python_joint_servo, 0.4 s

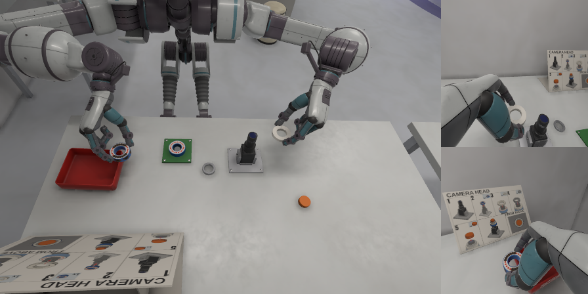R joints 130 62 -85 140 -133 87 -50, 669 -167 116, 39 41 -82, 75 -66 3, 32, tips 22 23 153, 21 94 155, 9 56 78. L joints 75 80 -16 124 87 -64 57, 655 320 182, 8 -55 -83, -99 -10 -3, 31, tips 22 -23 153, 22 -93 155, 9 -56 79. Torso joints 274. Camera 1071 64 720, -56 10 -83, 6 100 8
right.servo_j([2.272, 1.083, -1.491, 2.436, -2.315, 1.519, -0.864])
right.gripper.move(0.032)
right.move_thumb(0.022, 0.023, 0.153)
right.move_index(0.021, 0.094, 0.155)
right.move_middle(0.009, 0.056, 0.078)
left.servo_j([1.304, 1.391, -0.287, 2.164, 1.516, -1.118, 1.000])
left.gripper.move(0.031)
left.move_thumb(0.022, -0.023, 0.153)
left.move_index(0.022, -0.093, 0.155)
left.move_middle(0.009, -0.056, 0.079)
torso.move(0.274)

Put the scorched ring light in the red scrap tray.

right.servo_j([2.235, 1.234, -1.524, 2.425, -2.375, 1.486, -0.878])
right.gripper.move(0.017)
right.move_thumb(0.023, 0.040, 0.150)
right.move_index(0.024, 0.076, 0.152)
left.servo_j([1.301, 1.391, -0.288, 2.164, 1.514, -1.117, 0.999])
left.gripper.move(0.016)
left.move_thumb(0.024, -0.040, 0.151)
left.move_index(0.024, -0.075, 0.152)
left.move_middle(0.009, -0.055, 0.079)
torso.move(0.275)
